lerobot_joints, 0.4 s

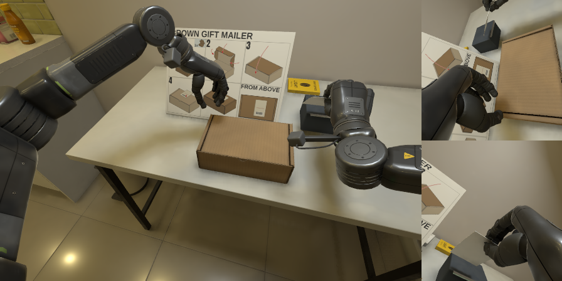R joints 112 38 -117 114 -9 -76 114, 648 -134 177, 83 0 -55, 55 0 83, 0, tips 15 41 123, 21 53 125, 5 53 125, -12 49 121, -28 51 109. L joints 101 42 -74 83 100 -71 -18, 593 161 162, 0 0 -100, -52 85 0, 24, tips 15 -27 125, 21 -66 125, 4 -66 126, -13 -67 122, -27 -69 109. Torso joints 173. Base. Head 16 36. Camera 167 24 474, 66 22 -72, 27 -96 -5
{"right_j1.pos": 112.3, "right_j2.pos": 38.3, "right_j3.pos": -117.0, "right_j4.pos": 113.8, "right_j5.pos": -8.7, "right_j6.pos": -75.6, "right_j7.pos": 113.5, "right_grip.pos": 0, "right_thumb_x.pos": 15.3, "right_thumb_y.pos": 41.2, "right_thumb_z.pos": 122.8, "right_index_x.pos": 21.1, "right_index_y.pos": 52.6, "right_index_z.pos": 124.7, "right_middle_x.pos": 4.6, "right_middle_y.pos": 53.0, "right_middle_z.pos": 124.5, "right_ring_x.pos": -12.2, "right_ring_y.pos": 48.6, "right_ring_z.pos": 121.0, "right_little_x.pos": -27.9, "right_little_y.pos": 50.9, "right_little_z.pos": 109.2, "left_j1.pos": 101.0, "left_j2.pos": 42.4, "left_j3.pos": -73.8, "left_j4.pos": 82.9, "left_j5.pos": 99.8, "left_j6.pos": -71.5, "left_j7.pos": -18.3, "left_grip.pos": 25, "left_thumb_x.pos": 15.1, "left_thumb_y.pos": -27.2, "left_thumb_z.pos": 124.5, "left_index_x.pos": 21.1, "left_index_y.pos": -66.0, "left_index_z.pos": 125.3, "left_middle_x.pos": 3.9, "left_middle_y.pos": -66.1, "left_middle_z.pos": 125.6, "left_ring_x.pos": -12.8, "left_ring_y.pos": -66.6, "left_ring_z.pos": 121.9, "left_little_x.pos": -27.3, "left_little_y.pos": -69.3, "left_little_z.pos": 109.2, "t1.pos": 173.2, "forward.pos": 0.0, "left.pos": 0.0, "turn_left.pos": 0.0, "pan.pos": 16.1, "tilt.pos": 36.0}

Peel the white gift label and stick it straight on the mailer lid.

{"right_j1.pos": 108.5, "right_j2.pos": 23.4, "right_j3.pos": -113.8, "right_j4.pos": 117.3, "right_j5.pos": -7.6, "right_j6.pos": -95.5, "right_j7.pos": 111.5, "right_grip.pos": 0, "right_thumb_x.pos": 16.3, "right_thumb_y.pos": 47.2, "right_thumb_z.pos": 120.8, "right_index_x.pos": 20.6, "right_index_y.pos": 47.9, "right_index_z.pos": 123.0, "right_middle_x.pos": 4.7, "right_middle_y.pos": 50.9, "right_middle_z.pos": 123.5, "right_ring_x.pos": -12.0, "right_ring_y.pos": 48.6, "right_ring_z.pos": 121.2, "right_little_x.pos": -27.8, "right_little_y.pos": 51.6, "right_little_z.pos": 109.2, "left_j1.pos": 100.9, "left_j2.pos": 42.5, "left_j3.pos": -73.8, "left_j4.pos": 82.9, "left_j5.pos": 99.7, "left_j6.pos": -71.4, "left_j7.pos": -18.3, "left_grip.pos": 25, "left_thumb_x.pos": 14.9, "left_thumb_y.pos": -27.1, "left_thumb_z.pos": 124.6, "left_index_x.pos": 21.1, "left_index_y.pos": -66.3, "left_index_z.pos": 125.9, "left_middle_x.pos": 3.9, "left_middle_y.pos": -65.4, "left_middle_z.pos": 125.1, "left_ring_x.pos": -12.8, "left_ring_y.pos": -66.5, "left_ring_z.pos": 122.0, "left_little_x.pos": -27.4, "left_little_y.pos": -69.1, "left_little_z.pos": 109.2, "t1.pos": 174.3, "forward.pos": -0.1, "left.pos": 0.0, "turn_left.pos": 0.0, "pan.pos": 16.0, "tilt.pos": 36.1}
